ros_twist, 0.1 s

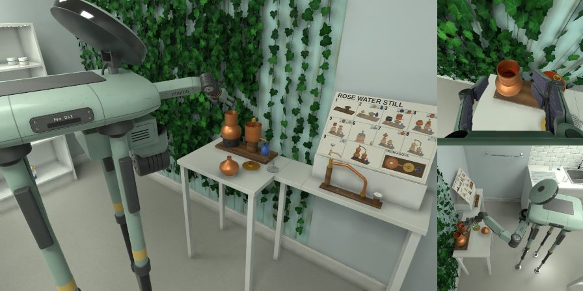R 776 282 286, 69 36 -63, 46 -89 0, 83. Base. Camera -75 -829 724, 52 73 -44, 81 -59 -2

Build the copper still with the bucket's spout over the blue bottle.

twist: {linear: {x: 0.000, y: 0.000, z: 0.000}, angular: {x: 0.00, y: 0.00, z: 0.00}}
gripper: {position: 0.083}
cmd_vel: {linear: {x: 0.221, y: 0.046}, angular: {z: 0.00}}
